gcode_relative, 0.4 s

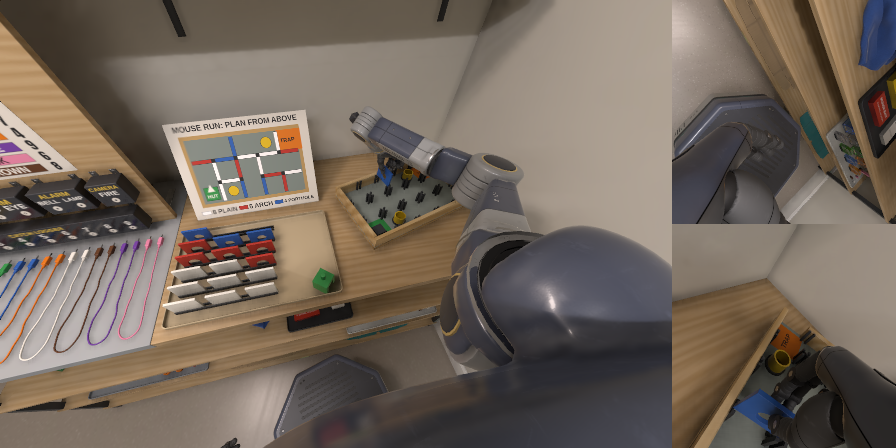R 592 -452 966, 4 -3 -100, 7 -100 3, 4, tips 15 36 124, 24 55 126, 6 55 126, -10 40 64, -21 39 58. L 98 250 686, 6 -99 -14, -40 -15 90, 96, tips 15 12 123, 21 -106 124, 4 -106 125, -13 -107 122, -28 -104 102. Base. Head -25 52. Camera 100 -32 1466, 55 -26 -79, -42 -91 0

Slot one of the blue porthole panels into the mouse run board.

T1 G91 G1 X2.3 Y0.7 Z-14.1 A0.1 B1.8 C-0.1 S0.0
